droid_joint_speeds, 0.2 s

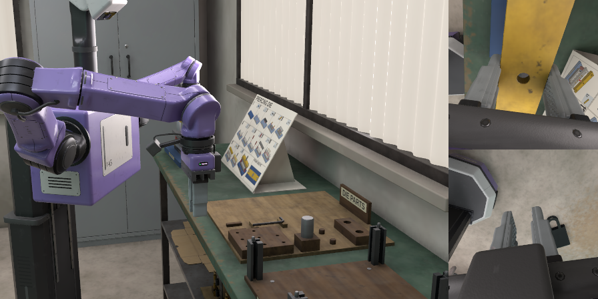R joints 165 51 19 110 -26 -94 26, 450 -328 988, 0 -1 -100, 50 -87 0, 22. L joints 98 131 102 92 33 139 27, 126 712 944, 0 -1 -100, 86 51 0, 50. Torso joints 656. Base. Camera 767 -1416 1404, -23 94 -25, 97 23 0

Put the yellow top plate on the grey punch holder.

[0.00, 0.01, 0.00, 0.00, 0.00, 0.00, -0.01, 0.77, -0.11, -0.16, 0.04, -0.72, 0.01, -0.19, -0.42, 0.58, 0.000, 0.000, 0.000, 0.00]
